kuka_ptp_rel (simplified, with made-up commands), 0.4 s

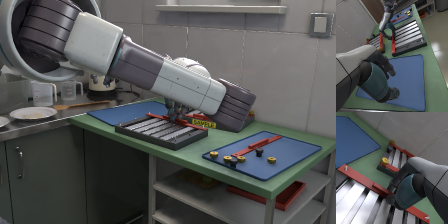R joints 90 28 -77 107 32 -81 67, 733 43 54, 2 0 -100, 99 14 2, 7, tips 22 44 153, 30 71 154, 6 71 154. L joints 88 80 -63 105 112 -63 -49, 627 422 164, 0 0 -100, -41 91 0, 35, tips 21 -30 154, 30 -85 154, 5 -86 154. Torso joints 435. Base. Camera -315 -945 477, 69 67 -27, 71 -71 2

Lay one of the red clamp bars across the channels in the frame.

R: PTP_REL {A1 -0.22, A2 0.06, A3 -0.05, A4 -0.09, A5 -0.19, A6 0.21, A7 -0.02}
R: GRIP(0.0)
L: PTP_REL {A1 0.01, A2 -0.06, A3 -0.01, A4 -0.07, A5 -0.01, A6 -0.03, A7 -0.01}
L: GRIP(34.5)
